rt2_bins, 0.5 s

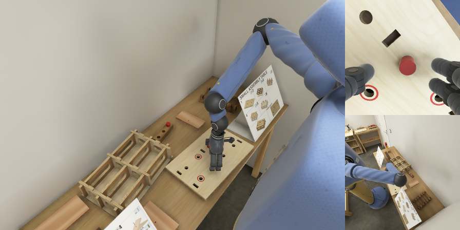R 480 -169 86, 4 2 -100, -73 68 -1, 76, tips 0 -50 177, 15 48 178, -15 49 179. Base. Camera 45 472 1083, 56 -49 -67, -70 -72 -5

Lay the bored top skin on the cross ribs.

0 147 110 146 126 133 127 0 128 104 128 128 154 128 128 153 128 128 128 128
